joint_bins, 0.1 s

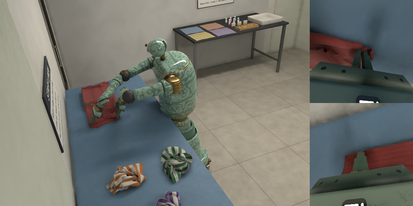R joints 92 -7 -106 43 -136 57 -134, 719 33 822, 62 7 -78, 12 -99 1, 0. L joints 101 10 -112 102 -147 89 -98, 508 12 819, 42 6 -90, -12 99 0, 6. Torso joints 250. Base. Camera 465 1847 1986, -12 -85 -51, -98 20 -9

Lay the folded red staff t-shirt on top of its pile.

129 127 128 127 129 129 127 51 128 128 128 128 128 128 128 10 128 128 128 128
